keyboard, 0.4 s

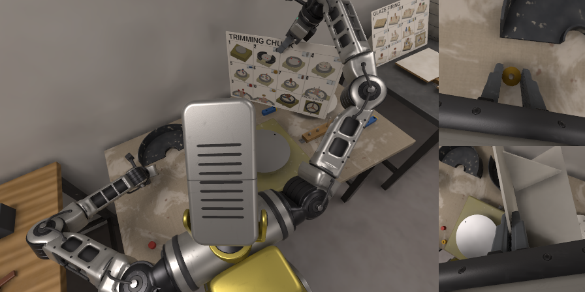R 161 460 735, -50 84 22, 45 4 89, 3. L -422 853 506, -20 81 55, 94 1 33, 27. Base. Camera 895, -10 80 59, 99 12 0

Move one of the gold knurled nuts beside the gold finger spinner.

R> x3 L> d21 r3 s66 e30 x27
